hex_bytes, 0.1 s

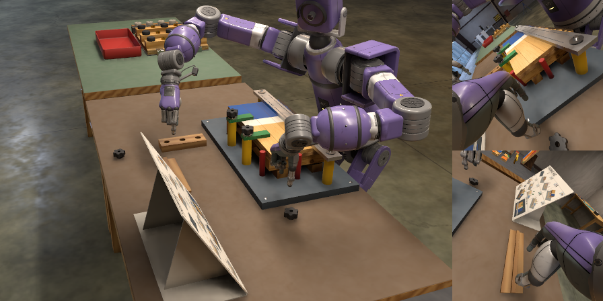R -170 698 1513, 1 100 0, -2 0 -100, 34, tips 15 13 125, 15 81 126, 7 44 74, -10 40 66. L 175 734 1248, 0 100 1, 24 0 -97, 36, tips 15 -12 124, 15 -82 125, 7 -44 74, -10 -40 66. Base. Camera 847, 0 46 89, 100 0 0

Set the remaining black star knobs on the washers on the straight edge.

7128348468017FD986A3680080080080080080080080080080080080081C8D48958008008009E2800800800800800800800800800800800800800800800
